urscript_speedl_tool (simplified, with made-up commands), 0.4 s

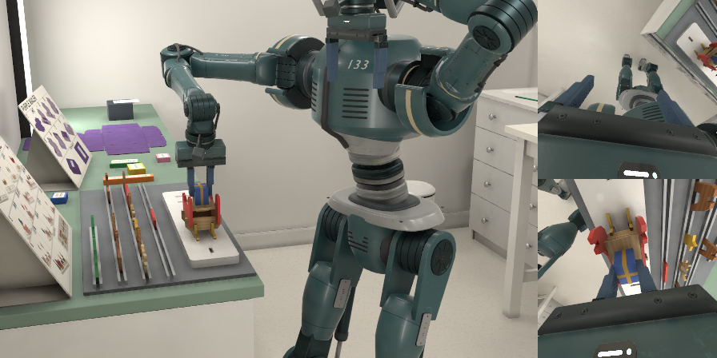R -168 487 1624, -6 98 19, -97 -1 -26, 31. L 160 189 1352, 0 100 0, -62 0 78, 110. Base. Camera 620, 0 27 96, 100 1 0

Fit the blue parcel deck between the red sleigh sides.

right: speedl(in_tool([0.005, 0.000, 0.025, 0.00, 0.00, 0.00]), a=5)
right: rq_move(255)
left: speedl(in_tool([0.000, 0.000, 0.000, 0.00, 0.00, 0.00]), a=5)
left: rq_move(0)
set_base([0.000, 0.000, 0.000])
